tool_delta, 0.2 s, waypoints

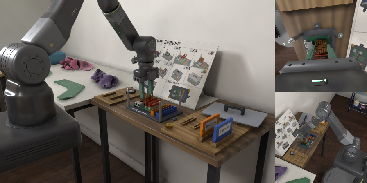R 31 386 1082, 0 100 0, 76 0 64, 39. Base. Camera 446, -1 32 95, 100 2 0

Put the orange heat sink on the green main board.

R500501505500500500495 B500500500
